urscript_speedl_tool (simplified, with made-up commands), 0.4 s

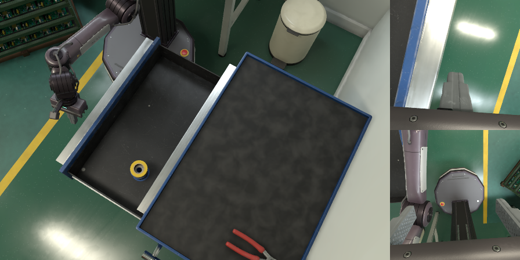R -413 838 775, 0 100 0, -86 0 51, 110. L -418 1262 468, -9 97 -24, -94 0 35, 0. Camera 2081, 1 95 32, 100 -1 0

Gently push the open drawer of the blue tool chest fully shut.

right: speedl(in_tool([0.006, 0.001, 0.002, 0.00, 0.00, 0.00]), a=5)
right: rq_move(0)
left: speedl(in_tool([-0.005, -0.009, 0.047, 0.00, 0.00, 0.00]), a=5)
left: rq_move(255)
